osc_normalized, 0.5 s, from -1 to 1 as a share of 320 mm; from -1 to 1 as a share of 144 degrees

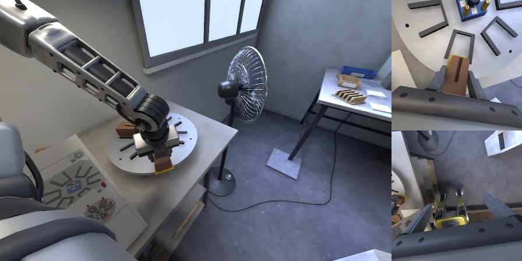R 375 -149 1286, 0 0 -100, 0 -100 0, 110. L 330 284 981, 18 21 -96, 77 -63 0, 44. Base. Head 28 41. Camera 115 40 1350, 67 36 -65, 47 -88 0

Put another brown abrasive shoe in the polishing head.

[0.000, 0.000, 0.000, 0.000, 0.000, 0.000, -1.00, 0.008, 0.008, -0.028, 0.000, 0.000, 0.000, 0.36, 0.000, 0.000, 0.000, 0.000, 0.000]
